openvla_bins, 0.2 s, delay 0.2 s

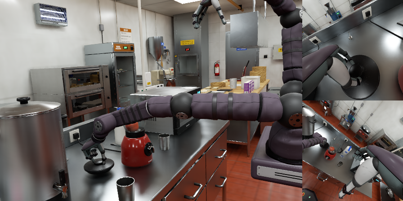R 272 -356 1092, 6 98 17, -86 -4 52, 114, tips 15 -24 137, 21 109 141, 4 109 141, -13 110 136, -28 111 118. L -262 298 1158, 14 92 35, 90 3 -44, 29, tips 16 -9 140, 15 -69 140, 7 -37 66, -9 -36 58, -23 -35 52. Camera 537, -6 -98 -17

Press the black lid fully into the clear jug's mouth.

128 128 128 128 128 128 255 128 128 128 128 128 128 128 128 128 128 128 128 128 128 128 127 93 120 128 123 127 31 128 128 128 128 128 128 128 128 128 128 128 128 128 128 128
